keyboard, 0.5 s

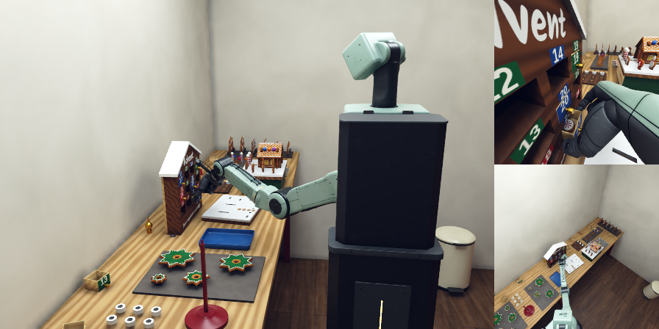R -237 658 1813, -59 80 8, 15 0 99, 42, tips 19 14 149, 20 98 150, 8 53 80, -13 50 71. Base. Camera 1611, -1 28 96, 100 2 0

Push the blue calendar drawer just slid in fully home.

> d18 r2 s6 k2 q1 l1 middle 0 0 5 ring 0 -3 6
